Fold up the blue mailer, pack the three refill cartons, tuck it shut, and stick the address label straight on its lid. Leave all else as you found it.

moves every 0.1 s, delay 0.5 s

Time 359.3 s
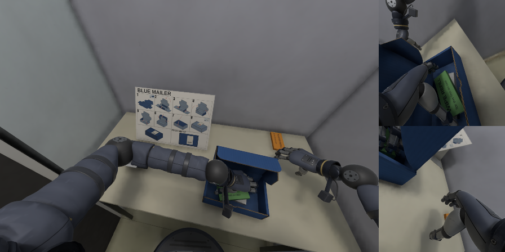C547 R610641329513594531432485572087t515496624i521597625m504597625r488598622l472598606e621598218 L546646301500600508400500496096t516533611i521374611m504375613r487374609l472382592e443593314

R519498544502480494500 L457492493e460492497
R515504540502484494500 L453495498499498500500e453491493
R511509534502489496500 L452496502498495500500e448492488
R508514526501495498500 L452495506498491499500e445493482
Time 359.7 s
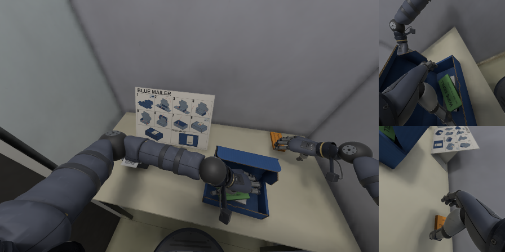C547 R617639344513593533416493553086t515496624i521597625m504597625r488598622l472598606e626595236 L539633295500600508400501496096t515534608i521373609m504372610r487372606l470377586e440588317

R506516520 L453494509497487497500e443492476
R503514514 L454494511496485497500
R502509509 L455494515497483497500
R501505504 L459494522498481496500
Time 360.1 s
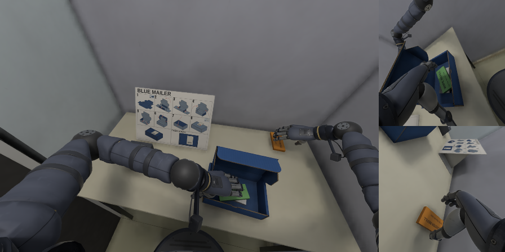C547 R624641361510592538404499528086t515496624i521597625m504597625r488598622l472598606e620595262 L520630292501600507400501494096t515534608i521373609m504372610r487372606l470377586e423585315

L463494527499481496500
L465495531499480496500
L466495533500479496500
L468495534500480497500
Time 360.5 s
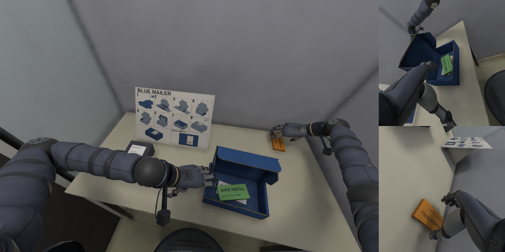C547 R626646369510592539403500526086t515496624i521597625m504597625r488598622l472598606e614593277 L500627297504600503404505474096t515534608i521373609m504372610r487372606l470377586e398582305

L471496531500482497500
L478497523500486498500
L486498514501491499500
L494499507501496499500
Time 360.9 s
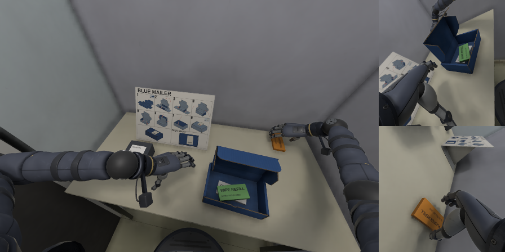C547 R626647370510591539403500526086t515496624i521597625m504597625r488598622l472598606e613593278 L484625309510599503417510446096t515534608i521373609m504372610r487372606l470377586e379576290

hold
L500500500
hold
R500500500t500505500i500495500m500495500r500496500l500499500
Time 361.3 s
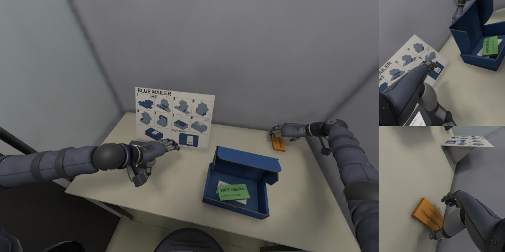C547 R626647370511591539403500526086t515496624i521597625m504597625r488598622l472598606e613593278 L473623321513599506433513427096t515534608i521373609m504372610r487372606l470377586e372572280

R500505501t500506500r500495500l500499501
R500510501t500506500i500495500m500495500r500495500
R501516502t500505500i500495500m500495500r500495500l501493503
R502519503500501500500t500505500i500495500m500495500r500495500l501494502
R501517503t500505500i500495500m500495500r500495500l500498501
R500513502500501500500t500505500i500495500m500495500r500495500l500495501
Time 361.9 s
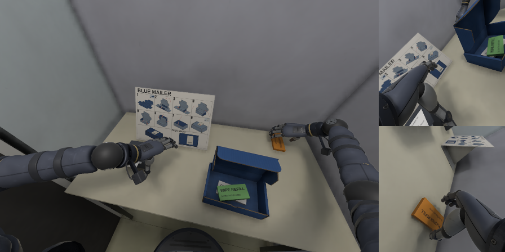C547 R626647370511591539404500526085t515497624i521596625m504596625r488597622l472597606e613593278 L472623322513599507434514426096t515534608i521373609m504372610r487372606l470377586e371571279

R500506501t500505500i500495500m500495500r500495500l500492501
Rt500505500i500495500m500495500r500495500l500492501
Rt500505500i500495500m500495500r500495500l500495500
Rt500504500i500495500m500495500r500495500l500495500
